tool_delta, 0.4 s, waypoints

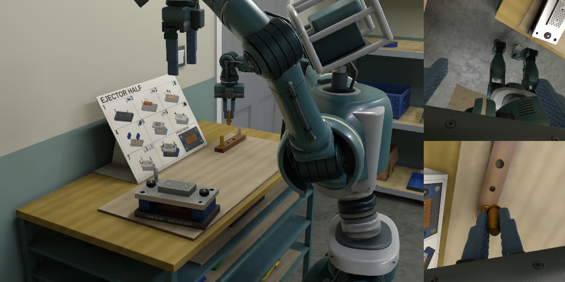R 63 573 1891, 0 100 0, 100 0 -3, 14. L -62 217 1094, 0 100 0, 27 0 96, 110. Base. Camera 713, 0 34 94, 100 0 0

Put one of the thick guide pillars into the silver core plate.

R354436451500500500486 L500500500 B500500500
